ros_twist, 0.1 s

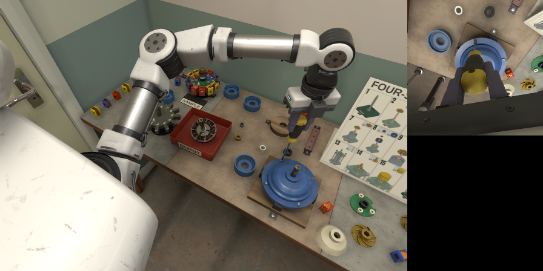R 685 -265 1032, -1 0 -100, 61 -79 0, 30. Base. Camera 199 -266 1499, 54 34 -77, 53 -85 -1

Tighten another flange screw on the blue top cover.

twist: {linear: {x: 0.000, y: 0.001, z: -0.021}, angular: {x: 0.00, y: 0.00, z: -1.00}}
gripper: {position: 0.020}
cmd_vel: {linear: {x: 0.000, y: 0.000}, angular: {z: 0.00}}
